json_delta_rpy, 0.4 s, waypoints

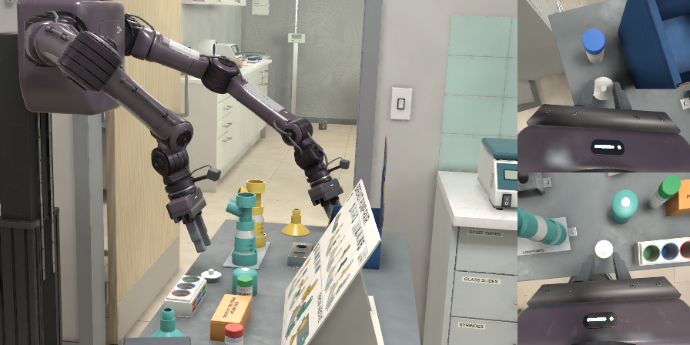R 426 -207 947, 38 0 -93, -1 -100 0, 34. L 711 228 893, 48 -18 -86, -35 -94 0, 34. Base. Camera 809 -1736 1471, -16 96 -22, 98 17 3

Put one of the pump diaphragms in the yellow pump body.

{"right": {"position": {"x": -0.1, "y": -0.2, "z": 0.0}}, "left": {"position": {"x": -0.7, "y": 0.3, "z": -0.4}, "grip": 0.08}}
